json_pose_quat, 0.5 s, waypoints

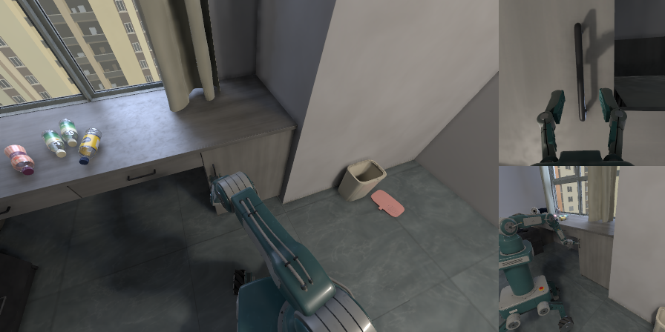R 672 342 174, 90 22 -37, -24 97 0, 39. Base. Head 0 50. Camera 19 157 1040, 64 0 -77, 0 -100 0
{"arm": {"position": [0.672, 0.342, 0.174], "rotation": [0.556, -0.102, 0.822, 0.068], "gripper": 0.039}, "base": [0.000, 0.000, 0.000], "head": [0.001, 0.872]}

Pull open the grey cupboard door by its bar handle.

{"arm": {"position": [0.700, 0.348, 0.161], "rotation": [0.556, -0.102, 0.822, 0.072], "gripper": 0.000}, "head": [-0.002, 0.872]}
